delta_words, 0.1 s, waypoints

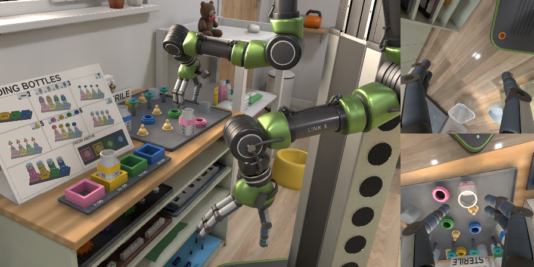R -22 463 1298, 0 100 0, -58 0 -81, 64, tips 0 -42 145, 12 40 146, -12 40 147. L 100 544 675, -30 95 -5, 94 30 16, 126, tips 0 75 145, 12 -74 147, -12 -74 147. Base. Camera 592, 2 41 91, 100 -5 0

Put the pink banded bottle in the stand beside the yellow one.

R down 2 tipaway 0 open 1t500500500i500500500 L near 1 tipaway 0 B500500500
